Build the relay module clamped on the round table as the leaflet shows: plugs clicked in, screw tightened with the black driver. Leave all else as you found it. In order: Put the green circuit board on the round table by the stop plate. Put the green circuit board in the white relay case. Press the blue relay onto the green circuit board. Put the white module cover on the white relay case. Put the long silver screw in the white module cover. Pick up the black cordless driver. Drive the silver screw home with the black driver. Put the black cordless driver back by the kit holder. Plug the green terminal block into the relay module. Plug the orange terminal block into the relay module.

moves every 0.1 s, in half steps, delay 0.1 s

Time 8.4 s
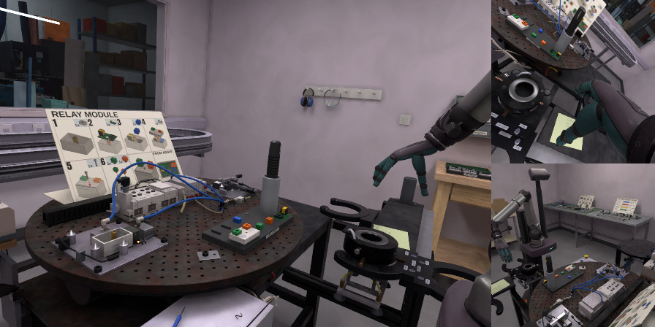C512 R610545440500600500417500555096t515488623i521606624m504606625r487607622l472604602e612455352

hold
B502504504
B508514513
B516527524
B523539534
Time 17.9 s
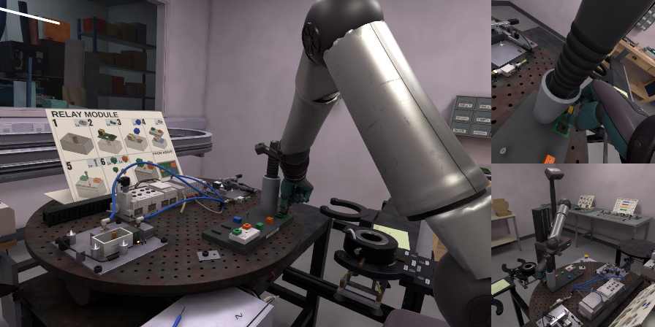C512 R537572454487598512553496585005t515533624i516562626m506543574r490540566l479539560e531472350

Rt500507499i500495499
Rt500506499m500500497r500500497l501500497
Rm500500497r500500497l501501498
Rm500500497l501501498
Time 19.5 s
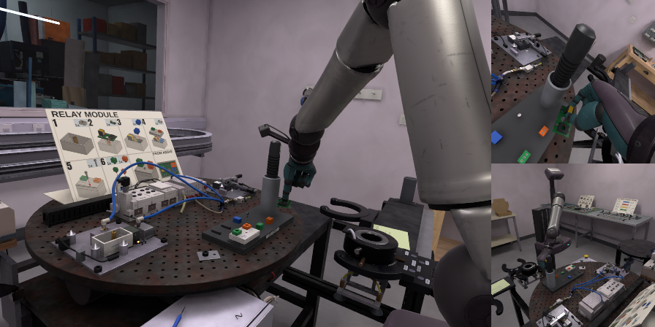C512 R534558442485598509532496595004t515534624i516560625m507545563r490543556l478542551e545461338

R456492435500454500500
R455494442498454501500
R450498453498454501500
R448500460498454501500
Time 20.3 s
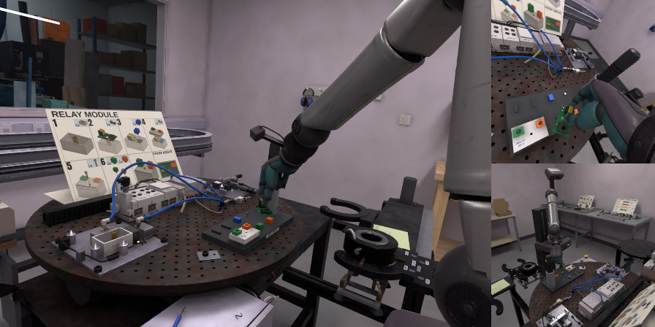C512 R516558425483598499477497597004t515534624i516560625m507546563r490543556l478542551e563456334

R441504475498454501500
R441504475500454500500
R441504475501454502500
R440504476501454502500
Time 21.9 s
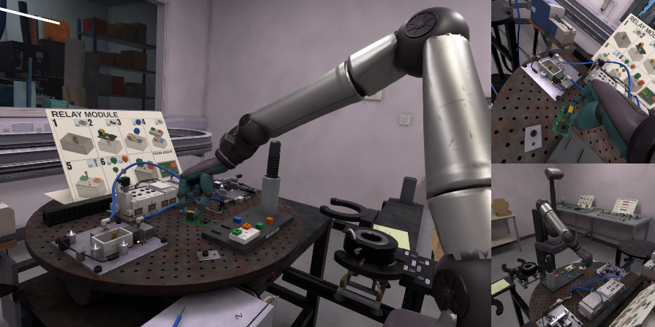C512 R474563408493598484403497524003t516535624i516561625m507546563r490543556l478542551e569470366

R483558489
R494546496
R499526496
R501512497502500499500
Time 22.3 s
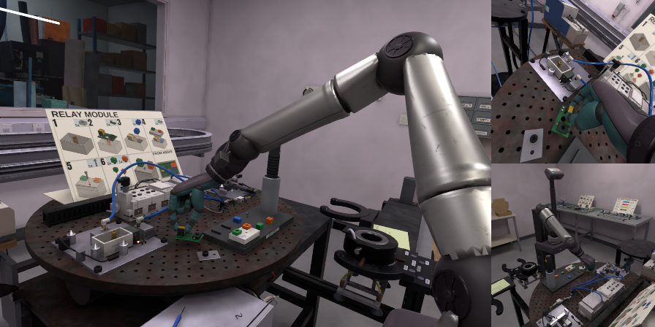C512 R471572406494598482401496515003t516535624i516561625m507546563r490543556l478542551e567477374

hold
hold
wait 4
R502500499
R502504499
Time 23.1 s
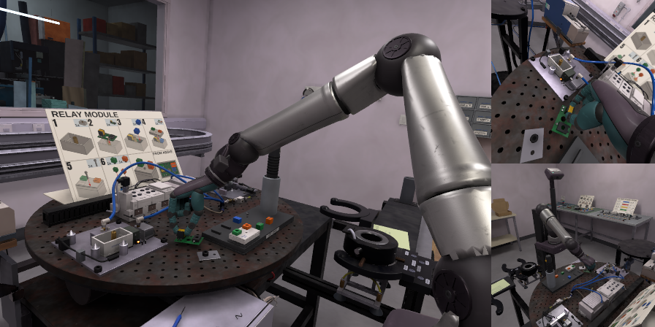C512 R471573406494598483401497515003t516535624i516561625m507546563r490543556l478542551e566477375

R504510499501500502500
R504514499
R504512499501498502500
R502510499
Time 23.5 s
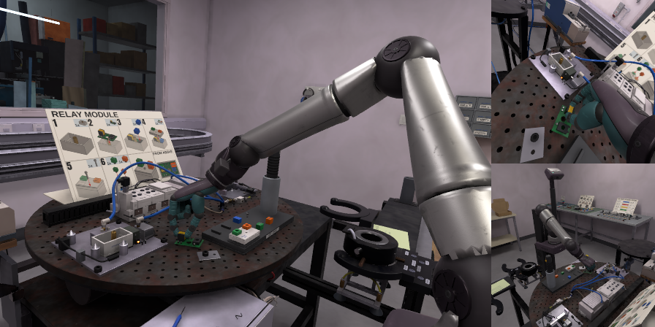C512 R471575406494598483401496515003t516535624i516561625m507546563r490543556l478542551e567478376

hold
R502502499
hold
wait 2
R502498499
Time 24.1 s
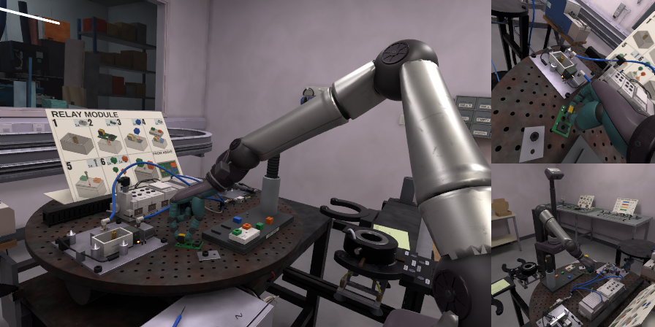C512 R471576406493598483401496514003t516535624i516561625m507546563r490543556l478542551e567479377

Rt501510497i502489497
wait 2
Rt500505498i500494498
Rt500501500i499500500
Rt500498500i500502500
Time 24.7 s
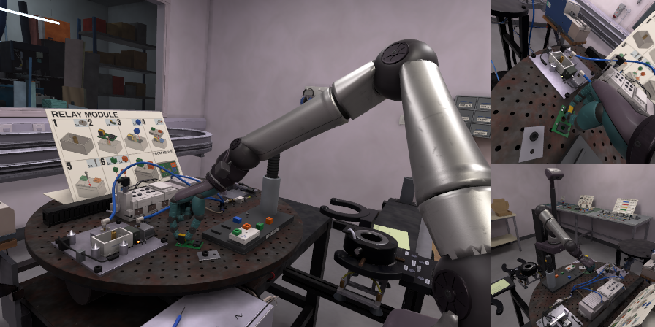C512 R471576407493598483401496514004t516534624i516561625m507545563r490543556l478542551e567479377

Rt500496500i500504500
Rt500494500i500505500m500500502r500499502l500499501
Rt500494500m500498507r500499504l501497503
Rm500499504l500499504
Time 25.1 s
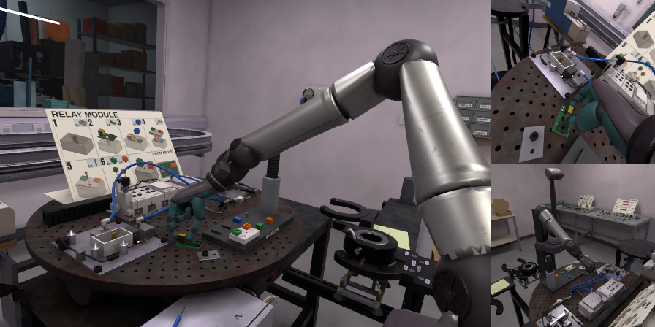C512 R471576407493598483401496514011t516529624i515566626m507545564r490542557l478541551e567479377

Rm500498505r501497504l500499503
Rm500498504r500499505l500501504
Ri500499500r500499505l501499504
Rm499500502l501499504
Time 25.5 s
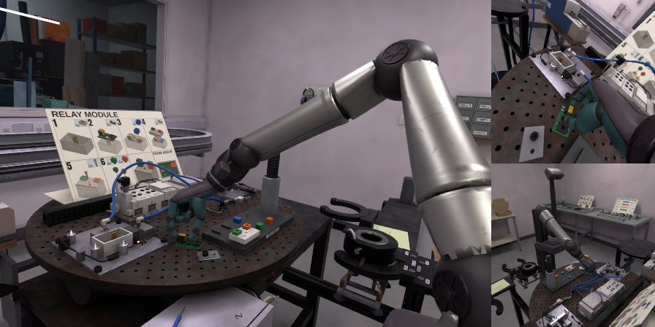C512 R471576407493598483401496514013t515527624i515567626m507542571r490540563l478540556e567479377

Rm499501502
hold
hold
R501486497t500501500m500501501
R501474497500502500500m500501501
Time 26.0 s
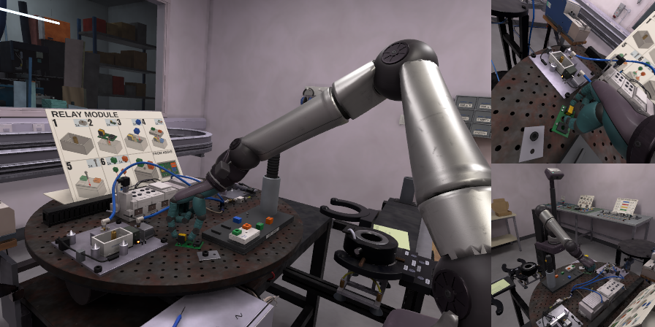C512 R471576407493598483401496514013t515527624i515567626m506543573r490540566l479539559e567479377

R501462497502506499500
R501460497502514499500
R500470496505524496500
R501482497505536492500
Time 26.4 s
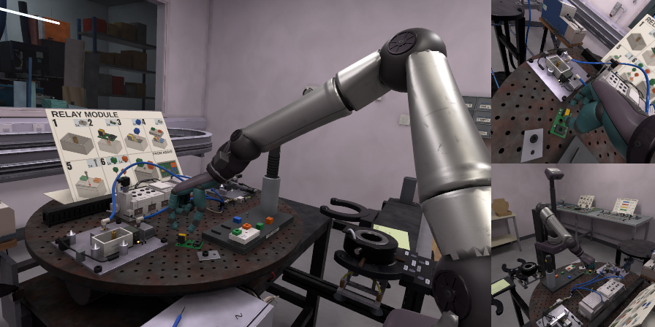C512 R471570406493599485402496519013t516527624i515567626m506543574r490540566l479539559e567476373

R500492496505542492500
R499496496505544492500
R500498496507544491500
R501496497507544491500
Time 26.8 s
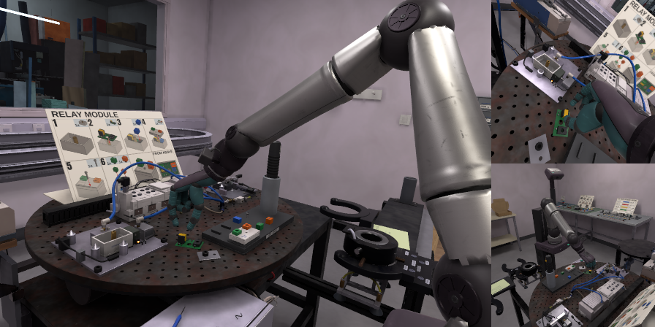C512 R471569406495599489409500543013t516527624i515567626m506544574r490540566l479539559e561469363

R501494497507544491500
R501494497507544491500
R499496498507544491500
R499496498507544491500
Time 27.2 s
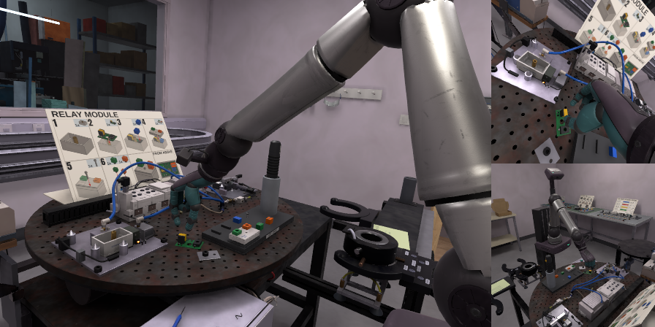C512 R471569406498600493424503565013t516527624i515567626m506544574r490540566l479539559e550464349

R499496498507544491500
R499496498509544490500
R499496498509546490500
R499496498507546491500
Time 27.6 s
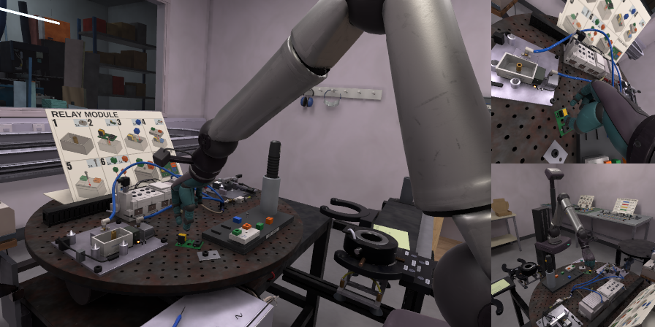C512 R471568406502600497444504583013t516527624i515567626m506544574r490540566l479539559e538463335

R499496498507546489500
R500498500507544489500
R500498500507544489500
R500498500507544491500
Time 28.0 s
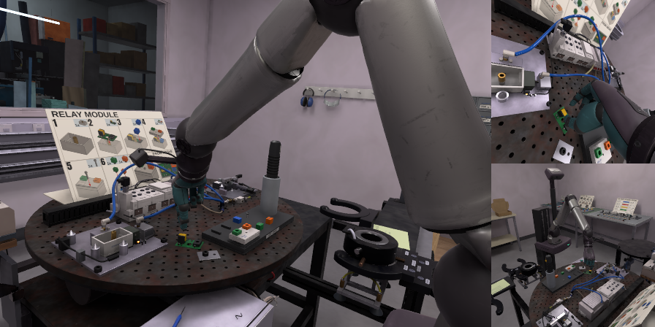C512 R471568406508600500469503595013t516527624i515567626m506544574r490540566l479539559e526467323

R500498500507544491500
R500498500507544491500
R500498500507542491500
R500498500507538491500
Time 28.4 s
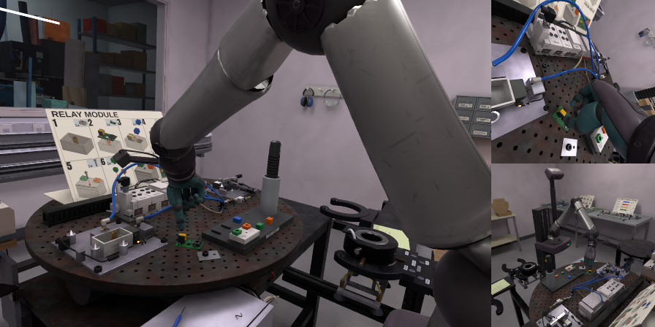C512 R471568406513599501495500600013t516528624i515567626m506544574r490540566l479539559e517473316

R500498500504530494500
R500498500502520495500
R503498501501510497500
R502500499
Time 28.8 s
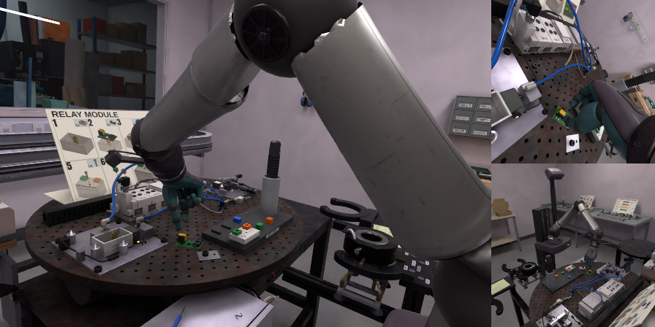C512 R471567406517598501512497599013t516528624i515567626m506544574r490540566l479539559e510479314

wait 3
R503500501
R503500503
hold
hold
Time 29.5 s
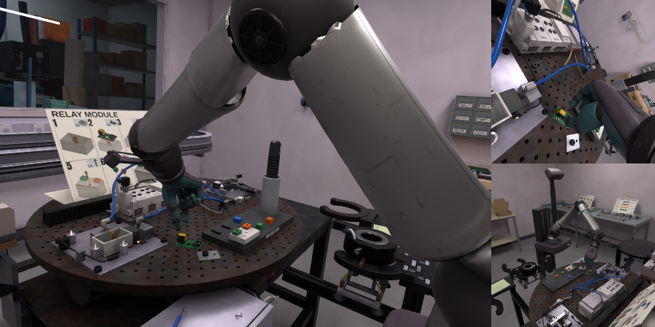C512 R471568406518598501513496599013t516528624i515567626m506544574r490540566l479539559e510480313

hold
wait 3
R504508500
R504520500500502500500
R504528500
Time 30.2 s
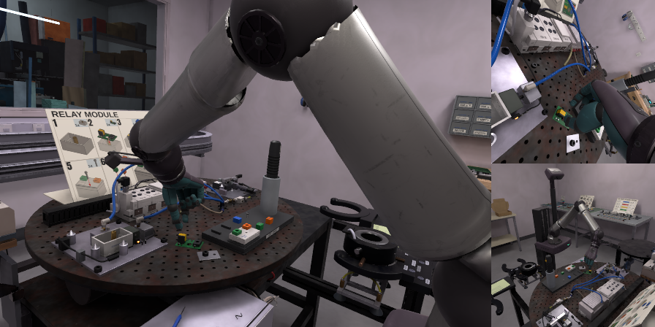C512 R471568406518598501513496599013t516528624i515567626m506544574r490540566l479539559e509480314

R504532500
R504528500
R504524500
R503516501
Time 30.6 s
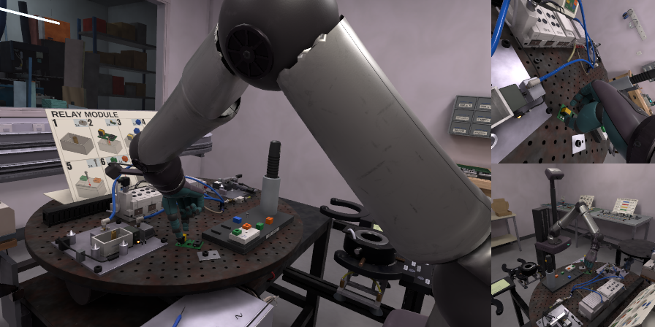C512 R471574406518598501514496599013t516528624i515567626m506544574r490540566l479539559e507482314

hold
hold
R503498501
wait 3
Rt499504500i500494500
hold
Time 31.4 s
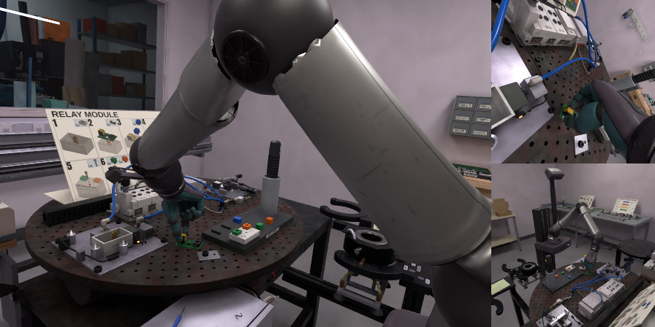C512 R471575406518598501514496599013t516528624i515567626m506544574r490540566l479539559e506483314

Rt500504500i500493499
Rt500504500i500494499
Ri500494500
Rt500502499i500497499
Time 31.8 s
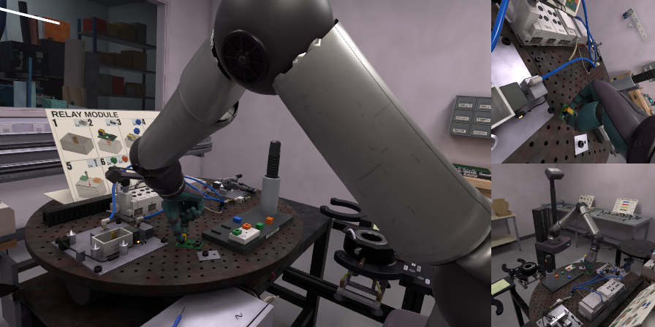C512 R471575406518598501514496599005t515531624i516560625m506544574r490540566l479539559e506483314

Rt501505498i501495498m500500497r500501498l500501498
Rr500500497l501500497
Rt501508499i501494499m500500497r500500497l501500497
Rm500500497r500500497l500500498
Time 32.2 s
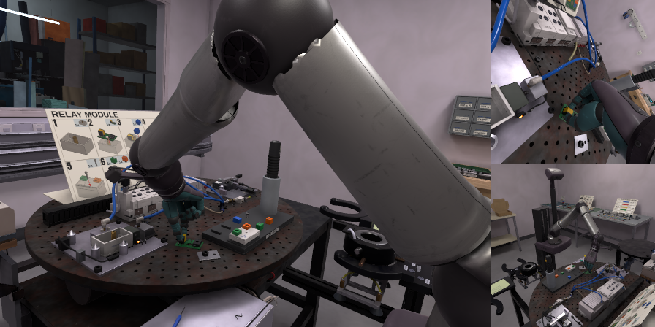C512 R471575406518598501514496599005t515532624i516559625m506544572r490540564l479539558e506483314

Rm500500497r500500497l500501498
hold
Ri501493498m500500497r500501498l500501498
hold
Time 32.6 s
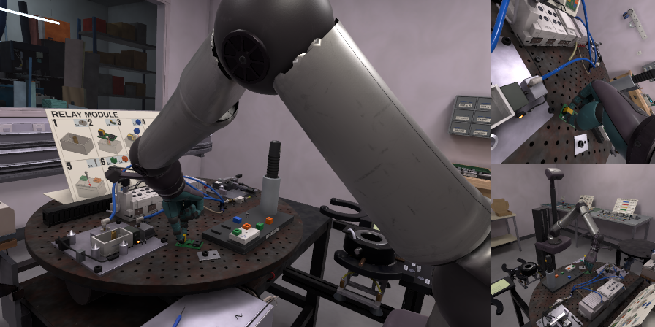C512 R471575406518598501514496599004t515532625i516559626m506544568r490540560l479540554e506483314

R502494499t501511497i502489496m500500498
R500482500t501512496i502488496m500500497r500501498l500501498
R496460495t501513496
R490436491r500501498l500501498
R481430484500490500500m500501498r500501498
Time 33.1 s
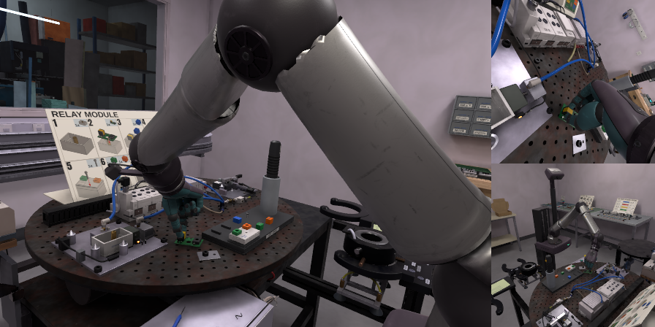C512 R471572406518598501514496599004t515533625i516558626m506544565r490542558l478541552e507482314

R467442476500476500500
R458460473500462500500
R453476473500456500500
R453482473500452500500
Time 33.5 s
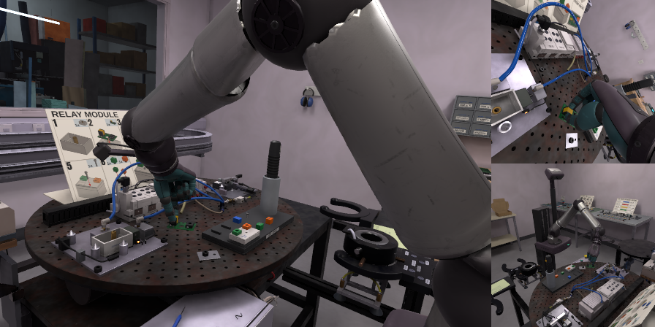C512 R465562402518598503502496600004t515533624i516558626m506545563r490542556l478542551e513477312

R453486473500452500500
R453486473500452500500
R454486475498452501500
R454486475498452501500
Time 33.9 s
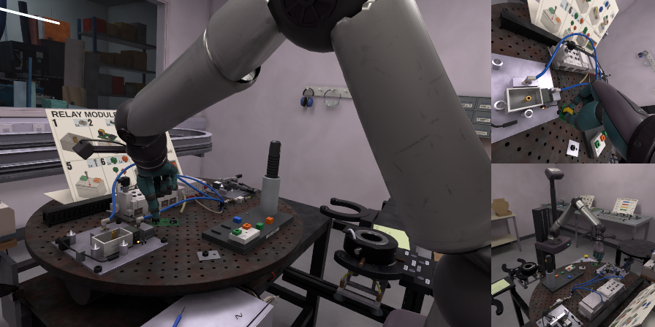C512 R457560398516598508474496596004t515533624i516558626m506545563r490542556l478542551e517473311

R454486475499452503500
R454486475501452502500
R454484475501452502500
R454484475500452500500
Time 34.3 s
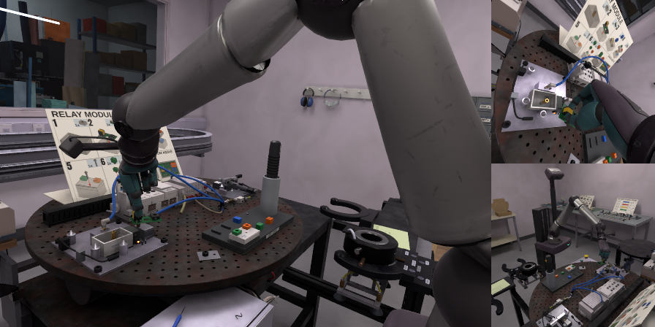C512 R448557393513598512447497585004t515533624i516558626m506545563r490542556l478542551e521470315

R454484475500452500500
R457494476499454503500
R459510477499458503500
R470526483499468503500
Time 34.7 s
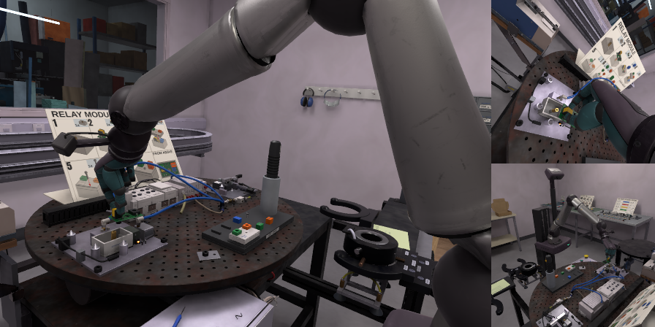C512 R439555389510598516425497566004t515533624i516558626m506545563r490542556l478542551e525468320

R483534489
R496530495500492500500
R501518497
hold
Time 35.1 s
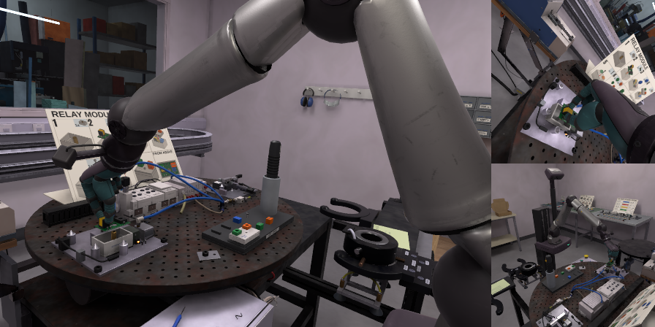C512 R435560387507598516416497555004t515533624i516558626m506545563r490542556l478542551e524469325

R503500501
hold
hold
Rt502512497r499501499
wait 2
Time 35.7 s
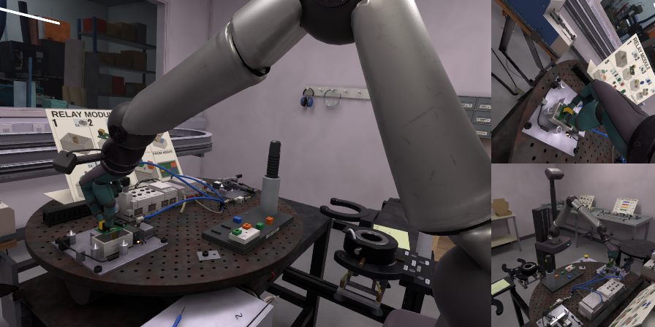C512 R435561387507598517416497554004t515533625i516558626m506545563r490543556l478542551e523469325

R501502504495506504500
R502504506491510510500
R503506507489508511500
R505504507490504508500
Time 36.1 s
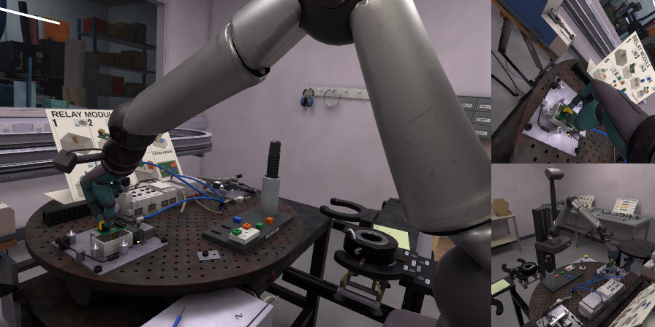C512 R435562387505599514418496556004t515533625i516558626m506545563r490543556l478542551e523469325

R504504505491502505500
R503506503493500505500
R503510501
R504510500
